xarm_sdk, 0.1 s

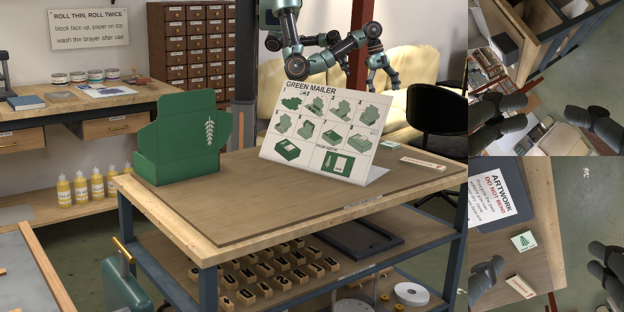R 481 -345 215, 28 -13 -95, 82 54 17, 91, tips 0 -55 146, 12 54 147, -12 54 147. L 370 143 194, 27 -77 -58, 32 64 -70, 34, tips 0 26 129, 12 -25 130, -12 -25 130. Base. Camera 178 -2381 636, -13 93 -33, 99 14 0
right.set_servo_cartesian([481.5, -345.5, 214.9, 169.8, 15.1, 120.6])
right.set_gripper_position(615)
right.move_thumb(0.0, -54.7, 145.7)
right.move_index(11.5, 53.7, 146.8)
right.move_middle(-11.5, 53.7, 146.8)
left.set_servo_cartesian([369.5, 143.2, 194.2, -129.9, 24.8, 180.0])
left.set_gripper_position(228)
left.move_thumb(0.0, 25.9, 129.4)
left.move_index(11.5, -25.0, 130.5)
left.move_middle(-11.5, -25.2, 130.5)
base.move(0.0, 0.0, 0.0)

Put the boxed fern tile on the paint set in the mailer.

right.set_servo_cartesian([480.7, -352.0, 207.3, 170.6, 15.1, 122.6])
right.set_gripper_position(619)
right.move_thumb(0.0, -55.0, 145.7)
right.move_index(11.5, 54.0, 146.8)
right.move_middle(-11.5, 54.0, 146.8)
left.set_servo_cartesian([368.3, 143.2, 194.5, -129.9, 24.9, 180.0])
left.set_gripper_position(230)
left.move_thumb(0.0, 25.8, 129.4)
left.move_index(11.5, -25.1, 130.7)
left.move_middle(-11.5, -25.5, 130.1)
